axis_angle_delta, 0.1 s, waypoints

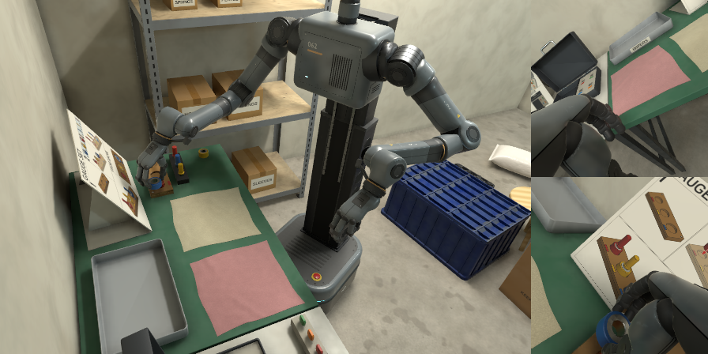R 625 -336 68, 1 1 -100, 100 -6 1, 38, tips 17 20 123, 26 75 125, 6 75 124, -14 43 56. L 449 309 130, 1 0 -100, -98 21 -1, 56, tips 17 -11 124, 27 -82 125, 6 -83 125, -13 -40 67. Base. Camera 1216 589 915, -63 -47 -62, -63 77 5

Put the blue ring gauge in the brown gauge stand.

right position: -5.9 -8.6 0.0; rotation: -0.09 0.12 -0.99 2.8; gripper: 2.3; thumb: 0.2 2.1 -0.5; index: -0.1 -1.0 -0.2; middle: 0.0 -1.1 -0.3; ring: 0.0 -0.1 0.0
left position: -0.1 0.0 0.1; rotation: -0.06 0.14 0.99 0.7; gripper: 5.6; thumb: 0.0 0.0 0.0; index: 0.0 0.0 0.0; middle: 0.0 0.0 0.0; ring: 0.0 0.0 0.0
base: 0.0 0.0 0.0
